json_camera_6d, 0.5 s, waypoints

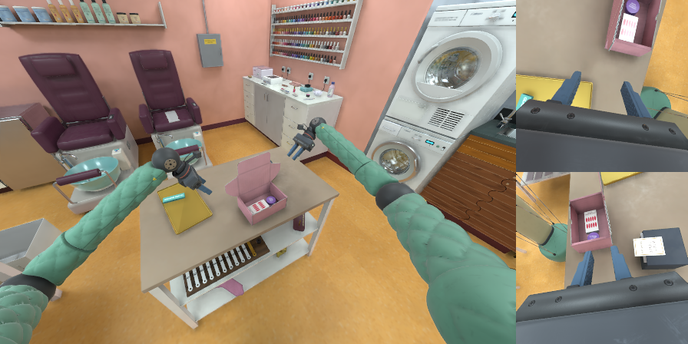R 184 -86 930, -64 76 8, -55 -53 65, 30. L -230 63 754, 42 50 75, 54 53 -66, 68. Base. Head -2 39. Camera 745, 0 -78 -63
{"right": {"position": [0.184, -0.086, 0.930], "rotation": [-0.539, -0.369, -0.757, -0.548, -0.530, 0.648], "gripper": 0.030}, "left": {"position": [-0.230, 0.063, 0.754], "rotation": [0.729, -0.683, 0.046, 0.538, 0.531, -0.655], "gripper": 0.068}, "base": [0.000, 0.000, 0.000], "head": [-0.033, 0.674]}

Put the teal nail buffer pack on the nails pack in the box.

{"right": {"position": [0.183, -0.087, 0.930], "rotation": [-0.539, -0.370, -0.757, -0.548, -0.529, 0.648], "gripper": 0.030}, "left": {"position": [-0.331, 0.060, 0.829], "rotation": [0.741, -0.671, -0.004, 0.492, 0.547, -0.677], "gripper": 0.062}, "base": [0.000, 0.000, 0.000], "head": [-0.032, 0.673]}
